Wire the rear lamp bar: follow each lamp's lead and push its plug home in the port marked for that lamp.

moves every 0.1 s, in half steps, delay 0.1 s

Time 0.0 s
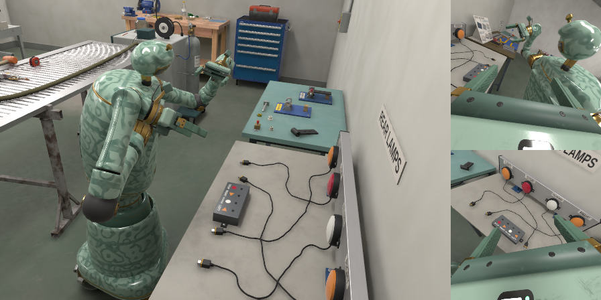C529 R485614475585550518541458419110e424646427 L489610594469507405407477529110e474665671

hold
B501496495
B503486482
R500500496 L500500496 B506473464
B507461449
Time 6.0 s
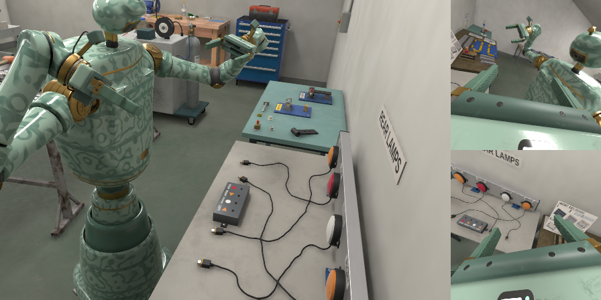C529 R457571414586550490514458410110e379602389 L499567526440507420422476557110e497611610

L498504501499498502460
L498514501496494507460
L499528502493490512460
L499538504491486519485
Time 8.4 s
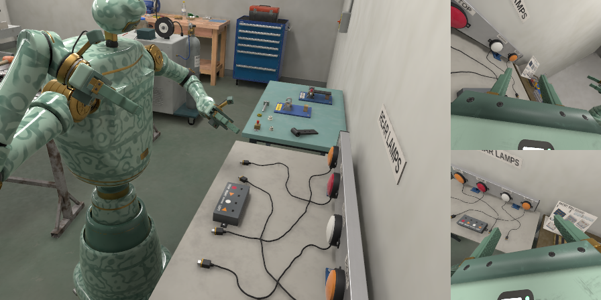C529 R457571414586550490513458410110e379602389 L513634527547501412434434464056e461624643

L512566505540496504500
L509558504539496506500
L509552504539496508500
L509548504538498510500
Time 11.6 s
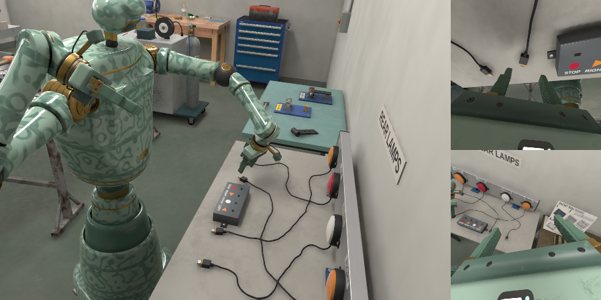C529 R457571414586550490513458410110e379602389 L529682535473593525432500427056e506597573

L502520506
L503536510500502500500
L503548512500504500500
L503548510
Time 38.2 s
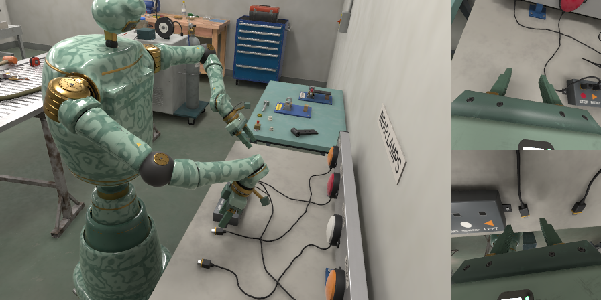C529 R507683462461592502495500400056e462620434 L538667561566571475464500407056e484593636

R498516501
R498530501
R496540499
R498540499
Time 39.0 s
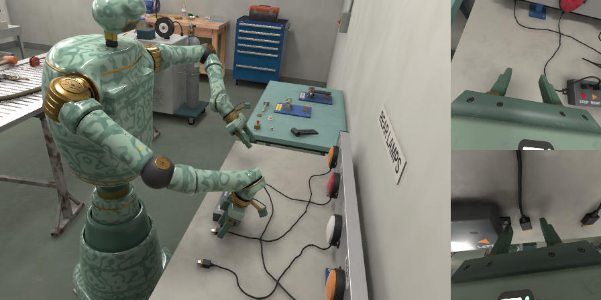C529 R507694461461592502495500400056e461625439 L538667561566571475464500407056e484593636

hold
hold
R500500500500500500460
R500500500500500500460
R500498500500500500460
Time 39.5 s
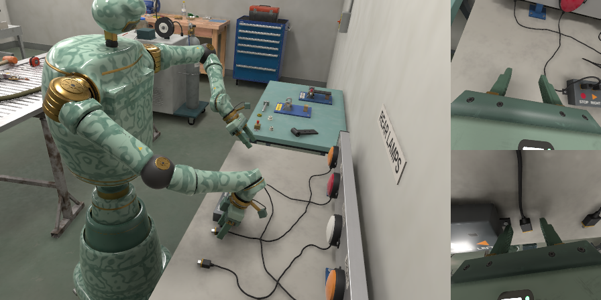C529 R506695461461592502495500400047e461625439 L538667561566571475464500407056e484593636

R500498500500500500479
hold
hold
R500492500499500496500
R502482499497500490500
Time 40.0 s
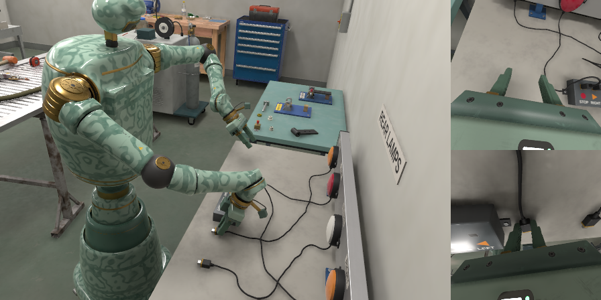C529 R507695461461592502495500400020e461625439 L538667561566571475464500407056e484593636

R502468499498502484500
R505458503498502478500
R508452506497504472500
R509454510496504468500
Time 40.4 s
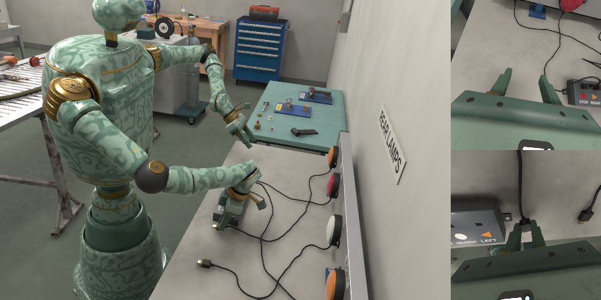C529 R507688462472596500494499400020e458624431 L538667561566571475464500407056e484593636

R509460512495504464500
R509468512495504464500
R508478514495504464500
R510486514495504464500
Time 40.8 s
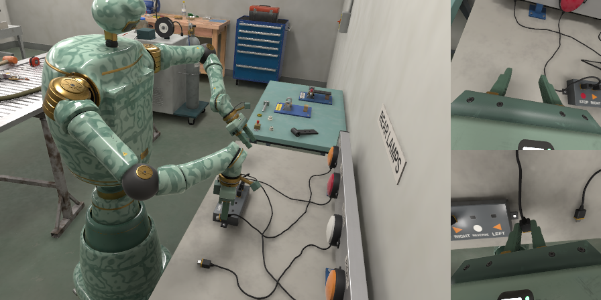C529 R509680464498600497490496401020e453622422 L538667561566571475464500407056e484593636

R510490514495502464500
R510492514495502464500
R508494514495504464500
R508492514495504464500
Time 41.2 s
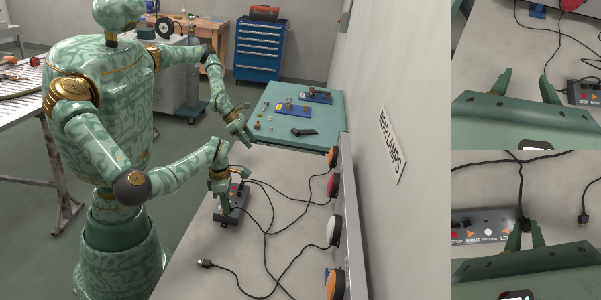C529 R512677467525597492486495401020e448625418 L538667561565571475464500407056e484593636

R508494514495504464500
R510494514493504465500
R508494514493502465500
R508494514495502464500
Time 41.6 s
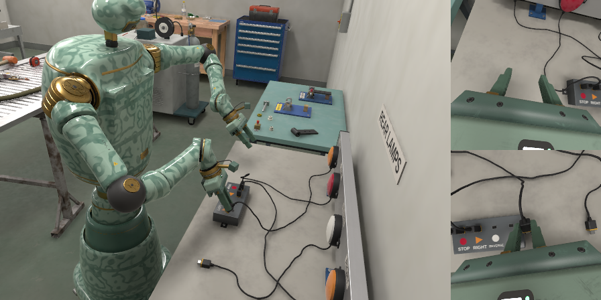C529 R514676470549586487481495402020e445629418 L538667561566571475464500407056e484593636

R508494514494504462500
R507494517494504462500
R507494517494504462500
R506494515495502464500
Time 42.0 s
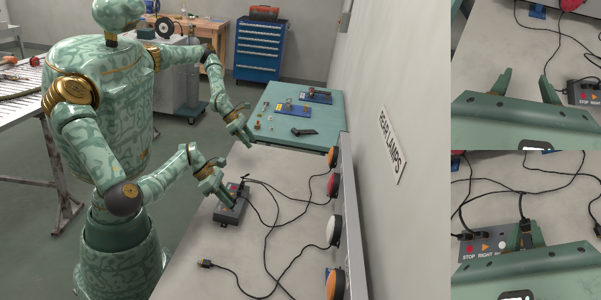C529 R516675473570569481477496403020e441634420 L538667561566571475464500407056e484593636

R504494514495502466500
R504494514496502468500
R503496512495502474500
R503496510497502480500
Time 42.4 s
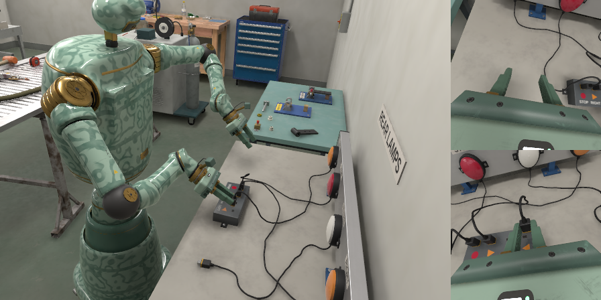C529 R517674476584549477474499403020e439639423 L537667561566571475464500407056e484593636

R502496506498502486500
R501498502498500492500
R500498500499500496500
hold
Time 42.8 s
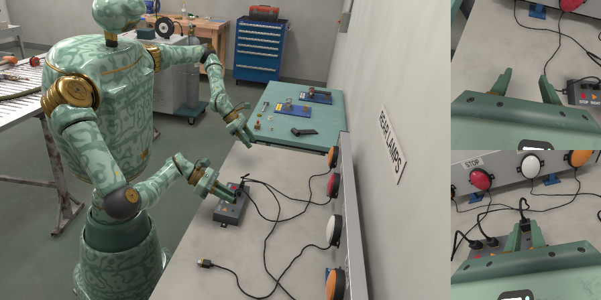C529 R517674477589539475473500404020e439641426 L538667561566571475464500407056e484593636

hold
R497506505
R496516507
R496524507
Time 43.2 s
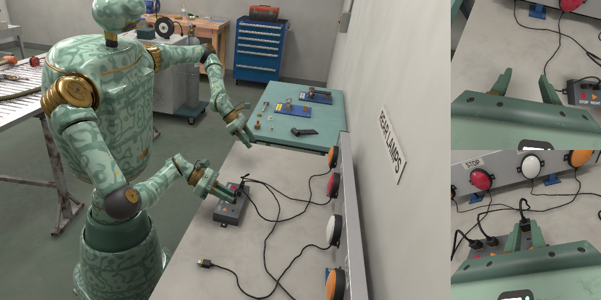C529 R517675478589539475473500404020e438642427 L538667561566571475464500407056e484593636

R498526507
R497524505
R498520501
R498518501
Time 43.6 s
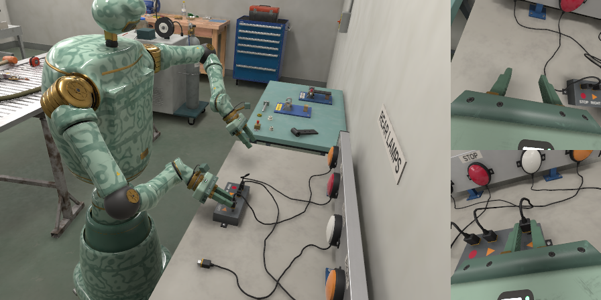C529 R517680479589539475473500404020e438644428 L538667561566571475464500407056e484593636

R498516501
R498520501
R498524501
R498526501
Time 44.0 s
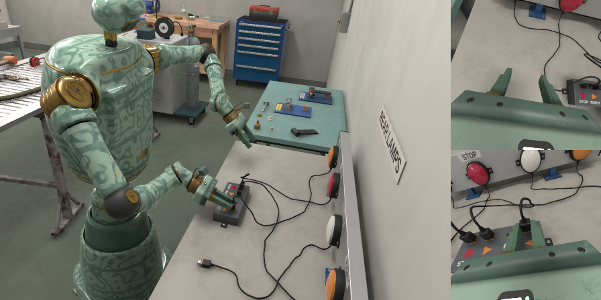C529 R517682479589537474473500404020e438644429 L537667561566571475464500407056e484593636

R500530500
hold
hold
hold
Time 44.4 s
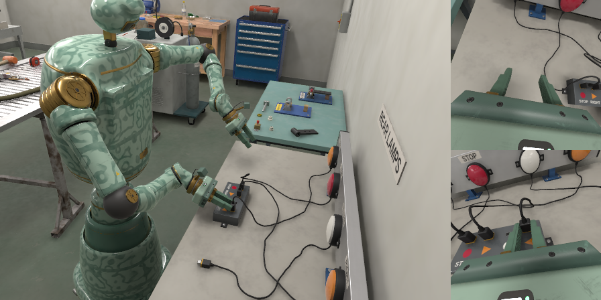C529 R517683479590535473472500404020e437645430 L537667561566571475464500407056e484593636

hold
R501526502
R501528502
R501532502
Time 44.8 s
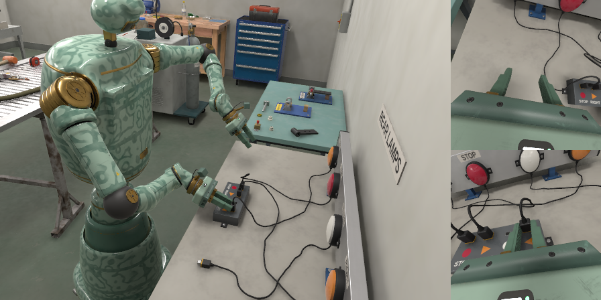C529 R517683479590536473472500404020e437645430 L537667561566571475464500407056e484593636

R501534502
hold
hold
R501524502
R498514501e508492492
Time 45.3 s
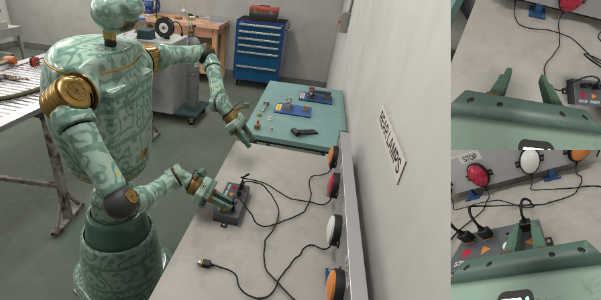C529 R517683479590534473472500404020e437645430 L537667561566571475464500407056e484593636

R499504502
R499498502
R499496502
hold
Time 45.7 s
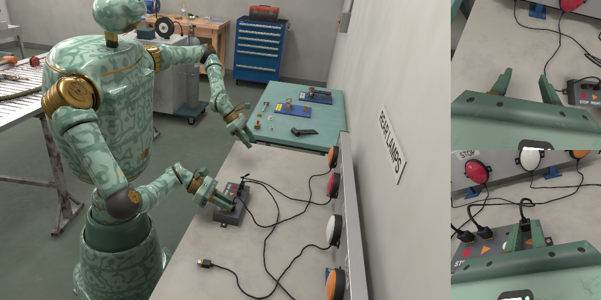C529 R517683479589538474472500404020e438645429 L538667561565571475464500407056e484593636

hold
R497500503
R497502503500500500513
R497500503
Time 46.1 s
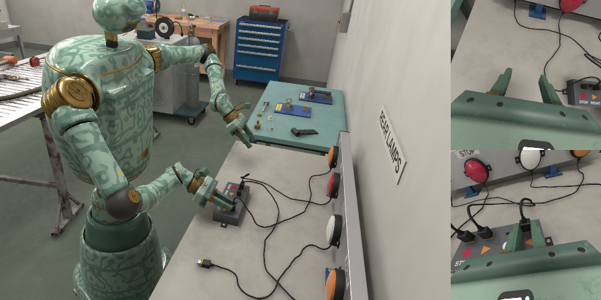C529 R517684479589539475473500404033e438644429 L538667561566571475464500407056e484593636

R498496501
R496494499501500504500
R488490501503500510500
R477486506504500515500
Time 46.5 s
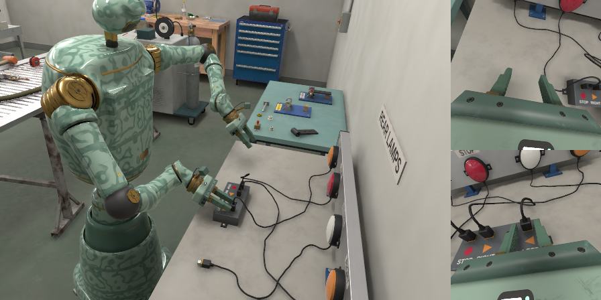C529 R516683479588541475473500404033e438644429 L538667561566571475464500407056e484593636

R467482507506500523500
R465482493508500531500
R469484475509500535500
R476490457509500535500
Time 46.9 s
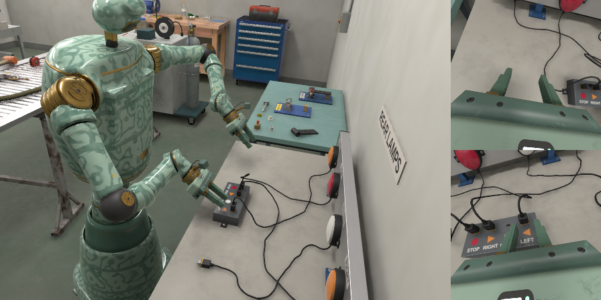C529 R509679479579558478473500404033e436644426 L537667561566571475464500407056e484593636

R481496443508500537523e495460450
R484502440508500537500
R489504445508500537500
R490506449508500537500
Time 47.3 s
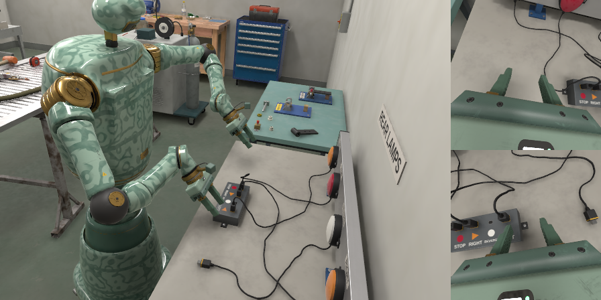C529 R505678467560578483474499403056e434636416 L538667561566571475464500407056e484593636

R491506451510498537500
R490506455510498537500
R490506457508500537500
R490506457508500537500
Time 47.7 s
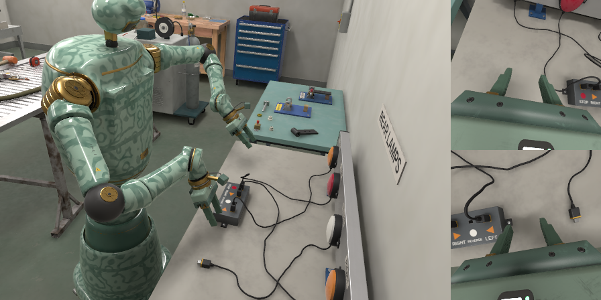C529 R503680457537592490476499403056e434629409 L537667561566571475464500407056e484593636

R491506459510500537500
R489506459510500537500
R489504459508498537500
R491502459508498537500
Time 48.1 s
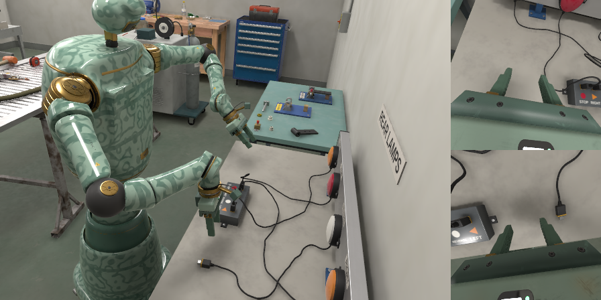C529 R501681448510599496477499403056e437623407 L537667561566571475464500407056e484593636

R491504459508500537500
R489504459508500537500
R489502458507498535500
R492500461507498533500
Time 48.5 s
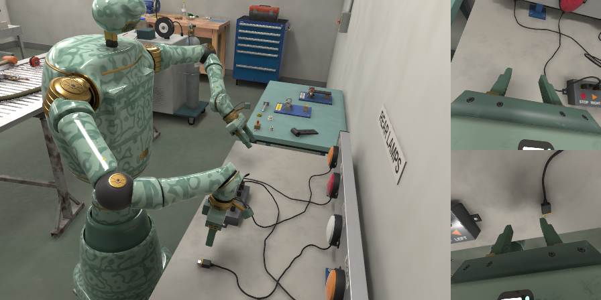C529 R499682439482598503479499402056e442620409 L538667561566571475464500407056e484593636

R492500463506500531500
R494498471507500525500
R494498477505500519500
R495498483501500512500
